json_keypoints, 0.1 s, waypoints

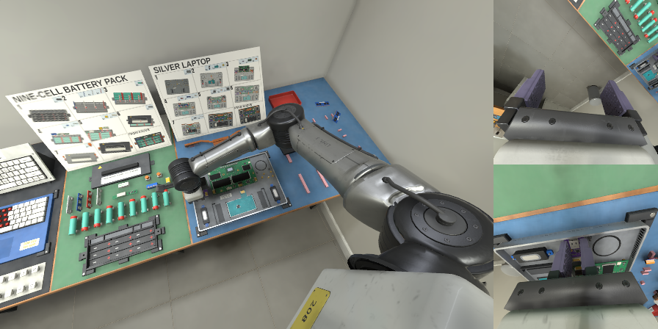R 490 -99 31, 0 -1 -100, 87 -49 0, 17. L 511 403 417, 0 0 -100, 0 -100 0, 94. Base. Head -48 62. Camera 203 -48 696, 31 -35 -88, -74 -67 0
{"right": {"points": [490.8, -98.3, 151.0, 474.1, -90.2, 31.0, 506.7, -108.7, 31.0]}, "left": {"points": [511.0, 403.1, 536.7, 511.1, 346.0, 416.8, 511.0, 460.0, 416.7]}, "base": [0.0, 0.0, 0.000], "head": [-0.838, 1.081]}

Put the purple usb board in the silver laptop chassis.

{"right": {"points": [487.7, -103.7, 151.0, 462.3, -90.7, 30.9, 512.3, -119.1, 31.0]}, "head": [-0.826, 1.080]}
